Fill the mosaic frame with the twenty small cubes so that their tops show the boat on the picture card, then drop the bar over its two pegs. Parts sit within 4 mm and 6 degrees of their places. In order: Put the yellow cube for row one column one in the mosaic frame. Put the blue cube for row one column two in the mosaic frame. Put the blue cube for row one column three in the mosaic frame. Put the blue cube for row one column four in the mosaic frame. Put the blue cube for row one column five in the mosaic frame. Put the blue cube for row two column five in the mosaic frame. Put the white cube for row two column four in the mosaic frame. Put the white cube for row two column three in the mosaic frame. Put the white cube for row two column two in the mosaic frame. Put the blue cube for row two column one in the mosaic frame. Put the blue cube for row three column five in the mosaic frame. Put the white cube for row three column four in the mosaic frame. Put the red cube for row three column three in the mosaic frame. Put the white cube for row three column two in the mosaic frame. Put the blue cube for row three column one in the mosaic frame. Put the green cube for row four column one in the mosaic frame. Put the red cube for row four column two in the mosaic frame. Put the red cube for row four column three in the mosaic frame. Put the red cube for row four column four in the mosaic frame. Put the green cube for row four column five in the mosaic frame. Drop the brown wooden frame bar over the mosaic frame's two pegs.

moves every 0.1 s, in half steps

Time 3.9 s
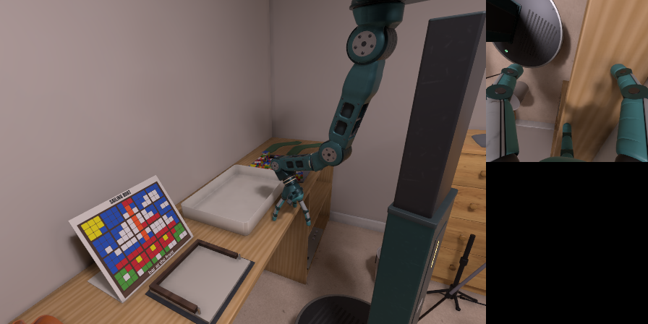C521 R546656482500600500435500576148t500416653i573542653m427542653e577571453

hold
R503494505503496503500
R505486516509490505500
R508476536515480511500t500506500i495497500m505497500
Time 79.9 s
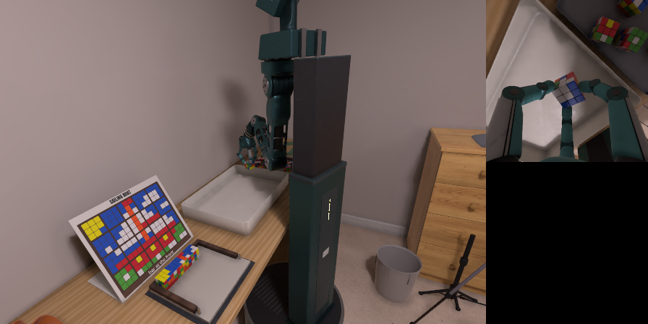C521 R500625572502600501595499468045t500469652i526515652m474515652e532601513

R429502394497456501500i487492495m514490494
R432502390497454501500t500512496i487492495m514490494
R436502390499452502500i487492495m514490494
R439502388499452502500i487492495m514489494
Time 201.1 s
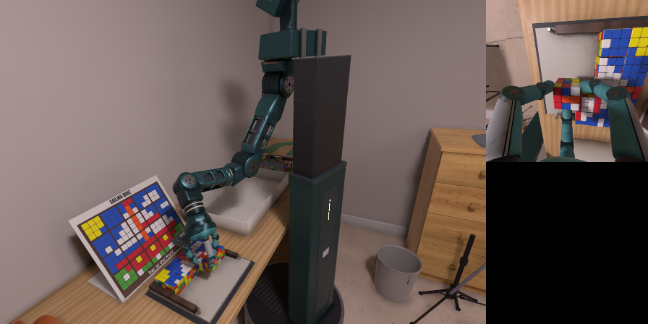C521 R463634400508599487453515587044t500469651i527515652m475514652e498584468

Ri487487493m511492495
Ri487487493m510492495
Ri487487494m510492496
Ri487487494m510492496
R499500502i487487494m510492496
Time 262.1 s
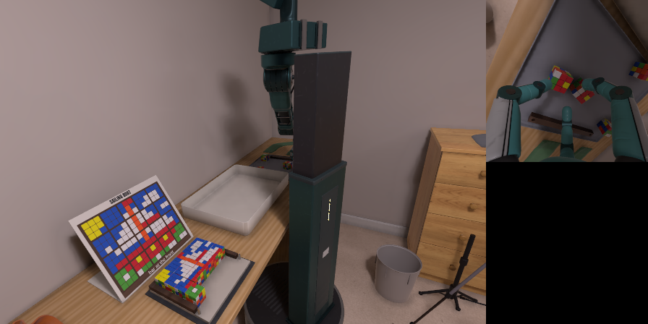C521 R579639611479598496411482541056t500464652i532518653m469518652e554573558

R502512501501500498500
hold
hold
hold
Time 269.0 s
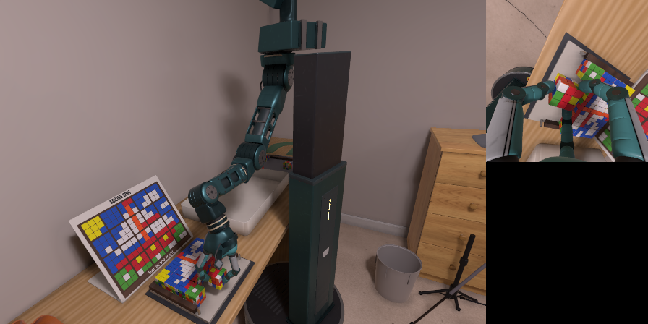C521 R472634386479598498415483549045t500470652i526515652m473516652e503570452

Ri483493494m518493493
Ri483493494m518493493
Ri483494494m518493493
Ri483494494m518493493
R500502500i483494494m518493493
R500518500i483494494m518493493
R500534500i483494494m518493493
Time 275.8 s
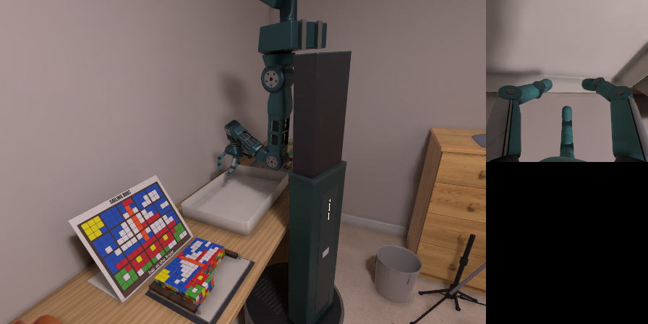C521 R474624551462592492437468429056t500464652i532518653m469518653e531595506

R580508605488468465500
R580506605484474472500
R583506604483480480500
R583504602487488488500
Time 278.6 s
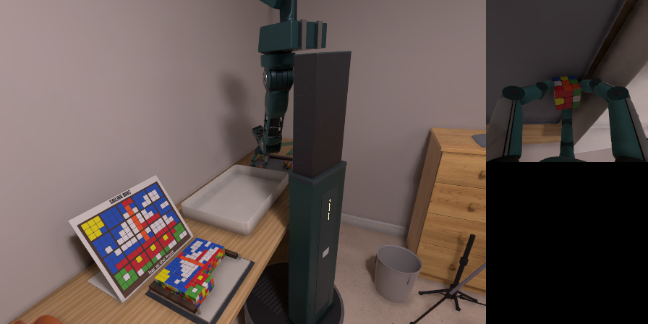C521 R521650603484597480441474424045t500468652i527516652m474515652e530588536

R500478500
R500454500
R500438500
R500434500
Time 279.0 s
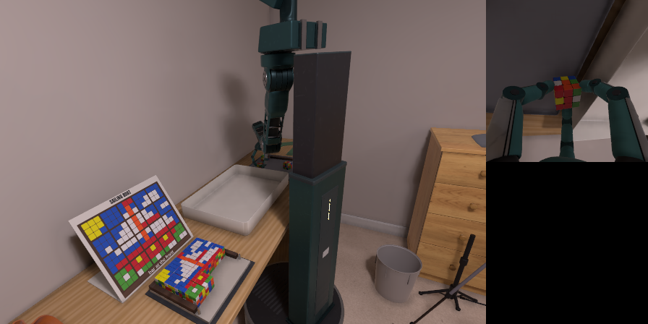C521 R521641603484597480441474424045t500468652i527516652m474515652e530588537

R498434499498498499500
R493438496498494499500
R474452475498482499500
R454468452496468499500
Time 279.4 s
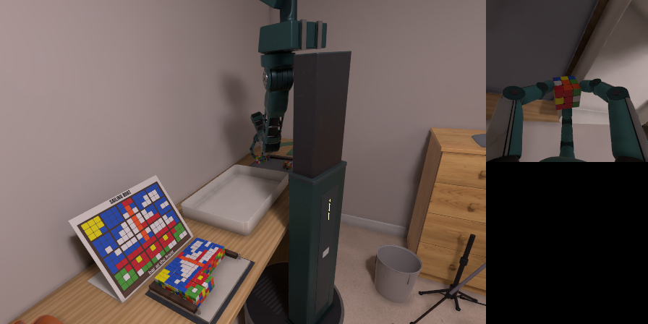C521 R519628601486597479446474420045t500468652i527516652m474515652e529588537

R435484427494454498500
R424494407495444496500
R426498395495442496500
R432500390496446499500
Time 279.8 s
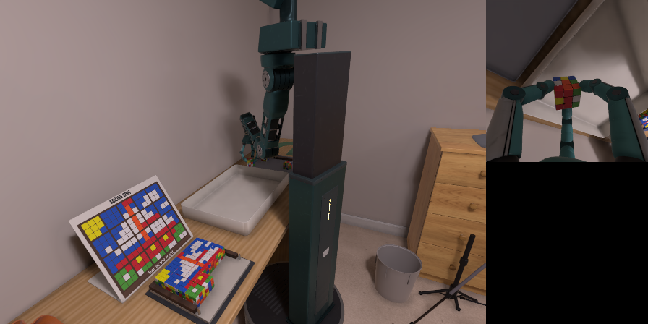C521 R504626582499596472479473406045t500468652i527516652m474515652e525592526

R437500388496450501500
R444500384497456501500
R450500379499464502500
R455502377499474502500
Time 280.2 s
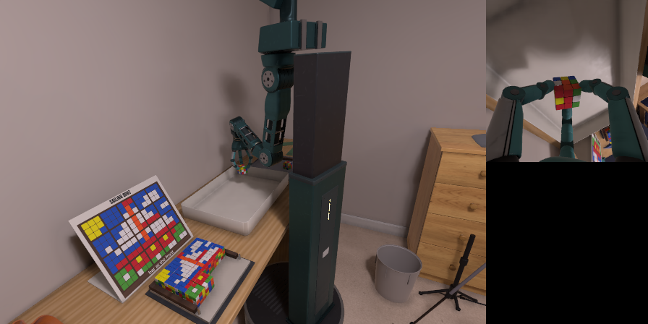C521 R491626557508596473512472405045t500468652i527516652m474515652e528595511

R459502376500482506500
R464502375500488508500
R468502375499494510500
R470500377498498512500
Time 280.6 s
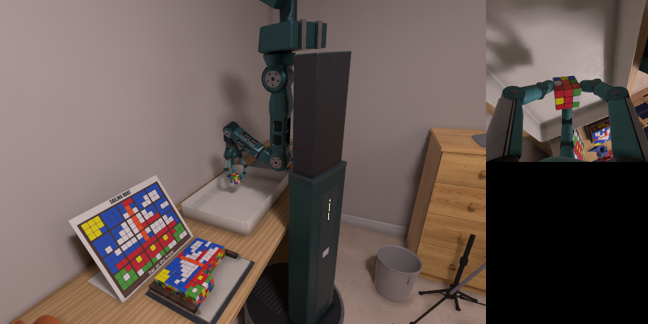C521 R483626529507597475523474406045t500468652i527516652m474515652e537595502

R470500375494496511500
R471500373493492508500
R471498373493482508500
R471498373492472506500
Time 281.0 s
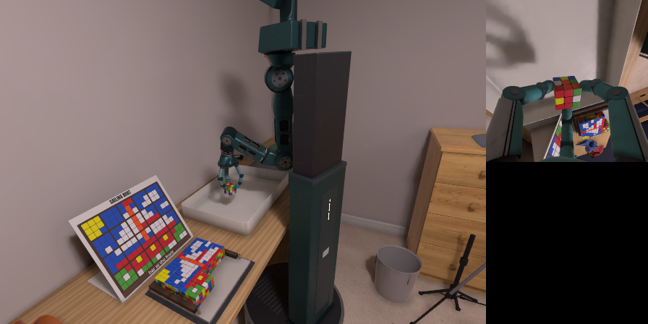C521 R477626502503596473533474409045t500468652i527516652m474515652e540595503

R471500371493462502500i484489493
R471500371497452501500i484489493
R474500370500448500500t500513495i484489493
R478502369501448498500i485489493
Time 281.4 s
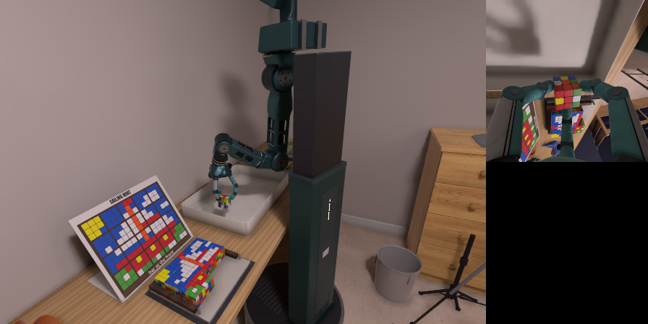C521 R472626474511596475562473426045t500468652i527516652m474515652e530595501

R481502368501452496500i485489493
R483500367503460497500i485489494
R487500368503472499500i485489494
R492500367503488499500i485489494
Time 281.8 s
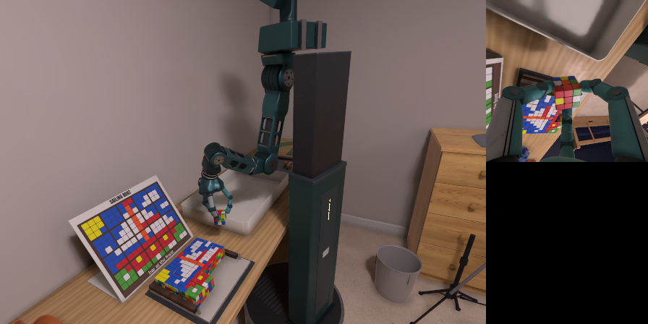C521 R469626446521596483581473447045t500468652i527516652m474515652e517592487

R496502367503506499500i485489494
R502504368503520499500i485489494
R507510370503536499500i485489494
R514514375500548500500i485489494
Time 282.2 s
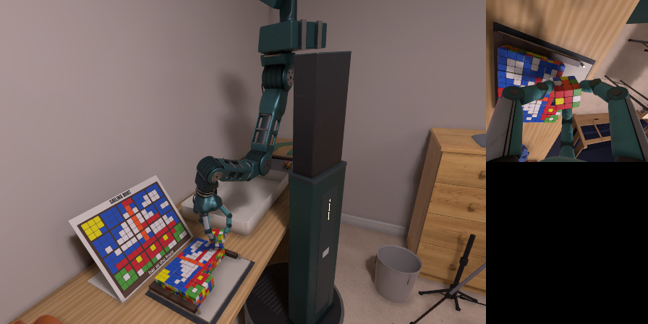C521 R470627421521596484575474440045t500468652i527516652m474515652e509583468

R517518392499548502500i485489494
R516520415499542502500i485489494
R510522449498528499500i485489494
R505524477498514499500i485489494
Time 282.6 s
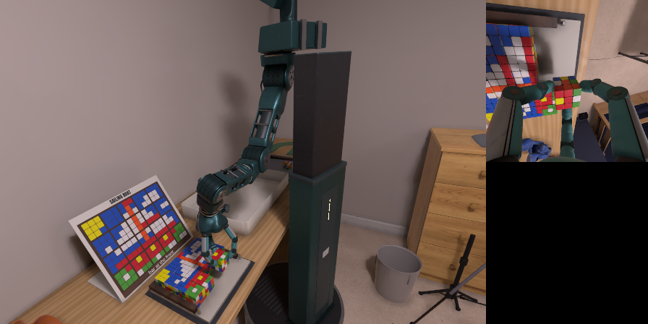C521 R473632399514597479551474418045t500468652i527516652m474515652e507574454

R502516492i485489494
Ri485489494
Ri485489494
Ri485489494
Ri485489494
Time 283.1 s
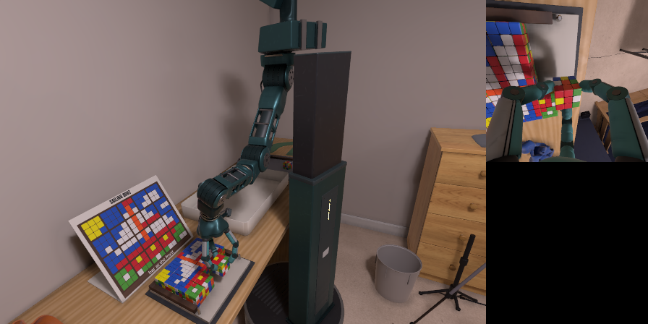C521 R473634398513597478549474417045t500468652i527516652m474515652e507573453

Ri485489494
Ri485489494
Ri485489494
R500502500i485489494
R500518500i485489494
R500534500i485488494
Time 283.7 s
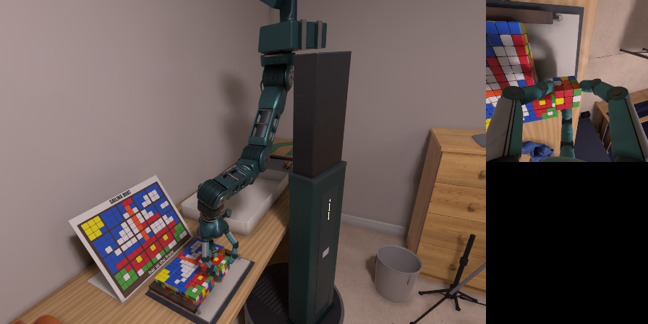C521 R473636398513597478549474417045t500468652i527516652m474515652e507573453

R499540497i485488494
R496540492i485488494
R496534492i485488493
R497526495t500510497i489491495m510494496
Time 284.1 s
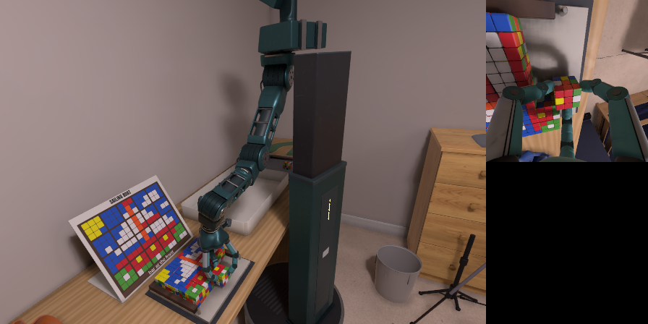C521 R473644397514597478549474417045t500469652i527516652m474515652e505571451

R499514497t500503499i496497499m504498499
R500506500t500499500i501500500m499500500
Rt500499500m499501500
R500496500t500498500i501501500m498501500
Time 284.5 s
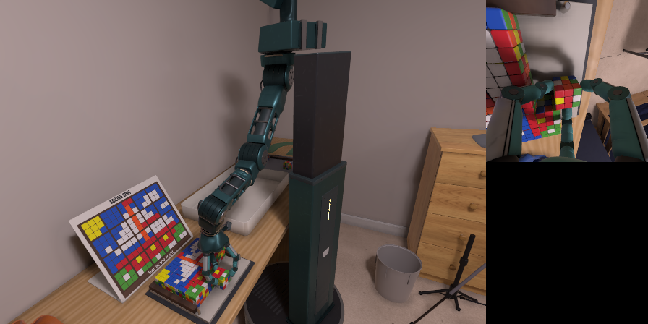C521 R473646396513597478549474417049t500467652i529517652m473516652e505570450

R500470500t500498500i501501500m498501500
R505444497t500498500i502501500
R522456482m498501500
R542482465m498501500
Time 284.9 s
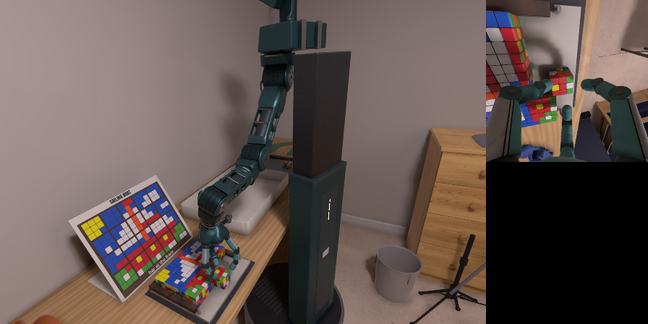C521 R474638395513597477549474417053t500464652i531518653m471517652e507571451

R554496456m498501500
R552500456
R538508466m499501500
R524512478
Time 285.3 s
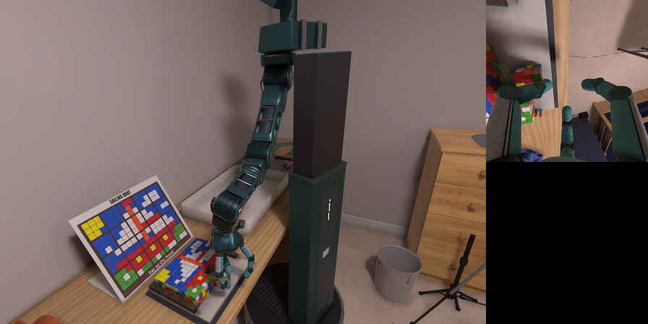C521 R484638386513597478549474417055t500464652i531518653m469518652e511567444

R512522489
R503528499
R485518508
R471506512
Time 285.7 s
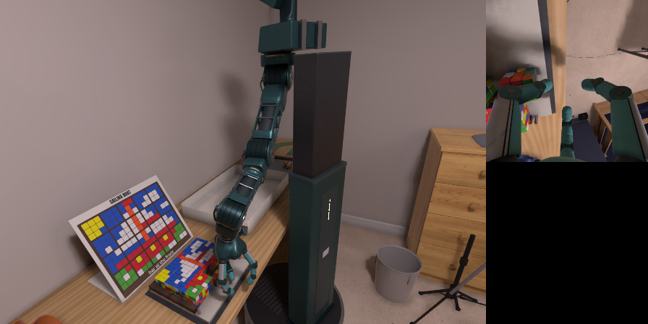C521 R485643385513597478549474417055t500464652i531518653m469518652e510564442

R468502515
R470500516
R475500513
R482500509
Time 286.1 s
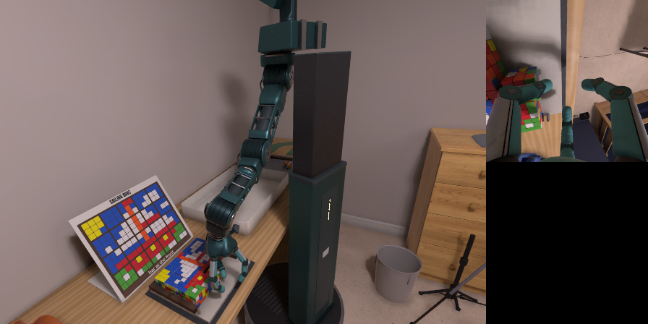C521 R479643388514597478549474417055t500464652i531518653m469518652e507564443

R490500505
hold
hold
hold
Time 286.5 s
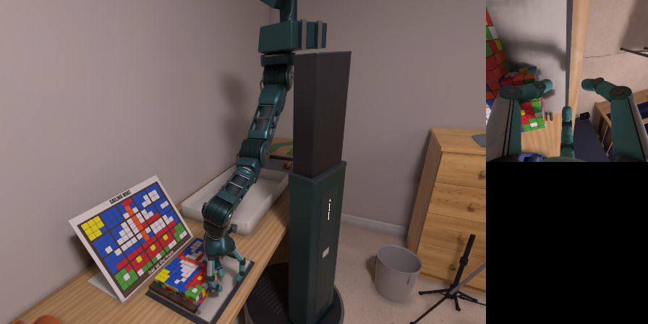C521 R478644389514597478549474417055t500464652i531518653m469518652e506564444

R500494500
R500476500
R499456504497502501500
R482442517494508505500
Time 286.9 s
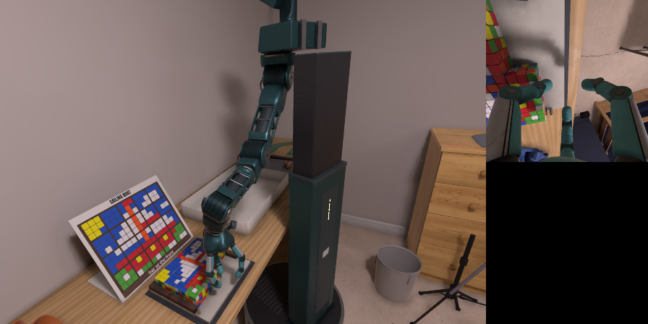C521 R477638389513596477549474417055t500464652i531518653m469518652e507567446

R460438540491516508500
R438442564484526512500
R423452585478534516500
R419472598478538518500
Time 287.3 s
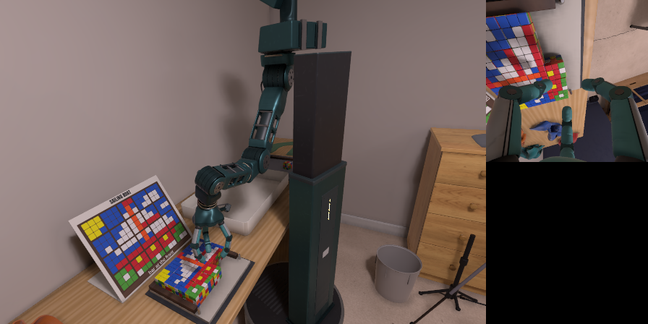C521 R467627398502594467538469413055t500464652i531518653m469518652e507578460

R423486606477542520500
R432494609479546521500
R440496609479548521500
R449496614479550519500
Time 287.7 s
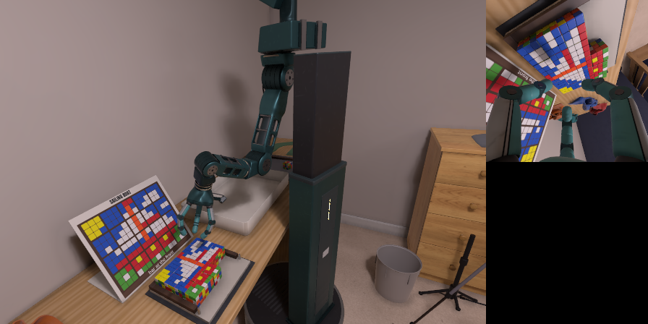C521 R449623424472585455512456411055t500464652i531518653m469518652e511588479

R456496618480554517500
R467496619479558514500
R477498621477564512500
R487498620476568509500
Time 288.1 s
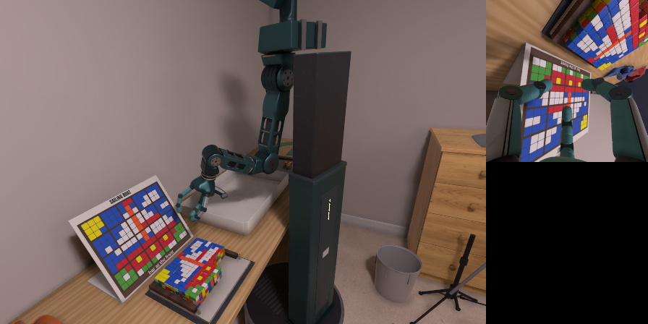C521 R440622450444573460480441422055t500464652i531518653m469518652e521594494

R497498616475570507500
R506500609474570504500
R512500600473572500500
R519500594471572497500
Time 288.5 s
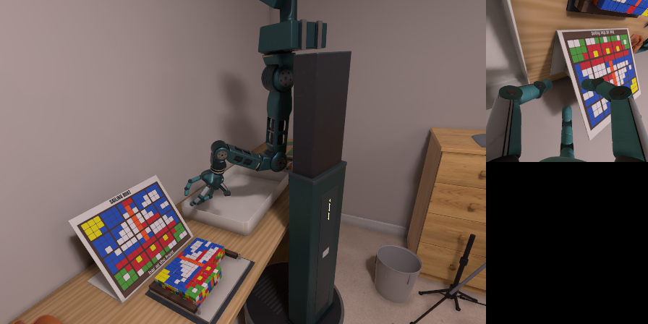C521 R440622473427565478451429450055t500464652i531518653m469518652e531595502

R523500587471570497500
R527502580471570497500
R532502577471572497500
R536502572472572495500
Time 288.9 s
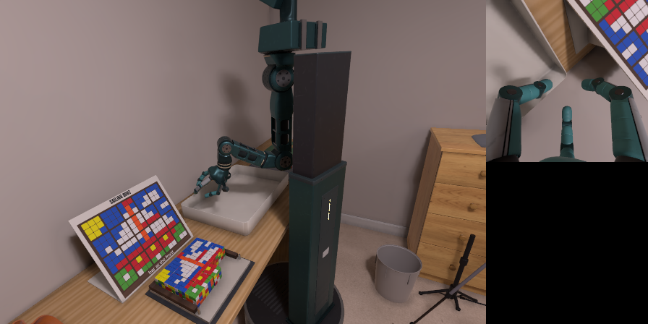C521 R447622494425565508435424505055t500464652i531518653m469518652e539595504

R537502568472570495500
R538502566472570495500
R539500563474572496500
R541502561476572497500
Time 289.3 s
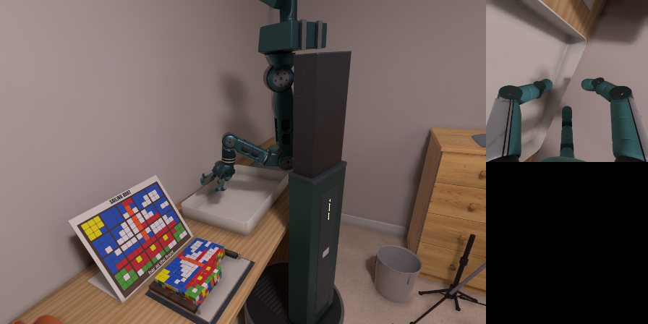C521 R456622509438572531448433553055t500464652i531518653m469518652e543595503

R543502562476572497500
R546502561478574497500
R546502561480574496500
R548504561480574496500
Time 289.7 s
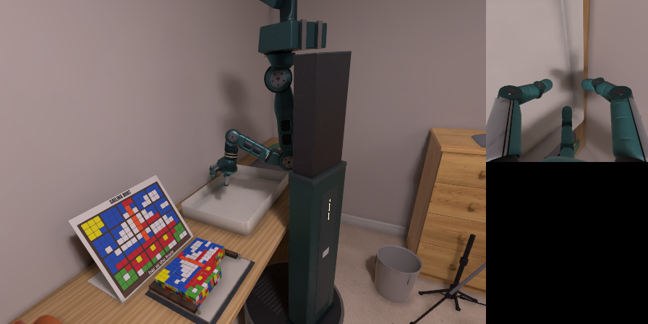C521 R466623523462580546485445582055t500464652i531518653m469518652e545595501

R550504562482574496500
R553502565484574497500
R556502570484574497500
R556502574484574499500
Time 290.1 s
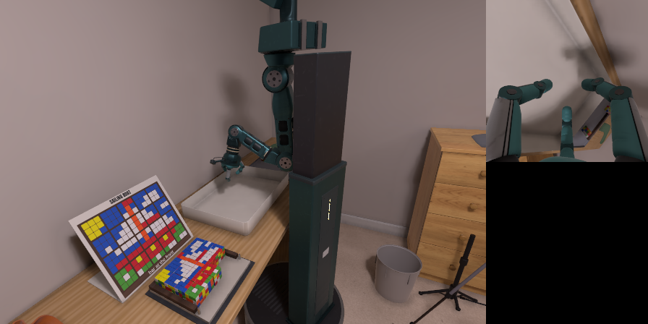C521 R479624538491587548532457584055t500464652i531518653m469518652e544595499

R558502581485574500500
R564502589487574500500
R568504597487574502500
R571502602491572503500
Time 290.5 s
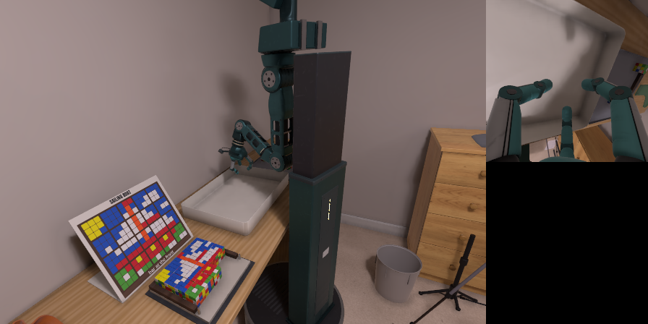C521 R494625556514593535574467558055t500464652i531518653m469518652e537595501

R573502603492568504500
R576502604494564506500
R581500603496562507500
R583500597498560506500
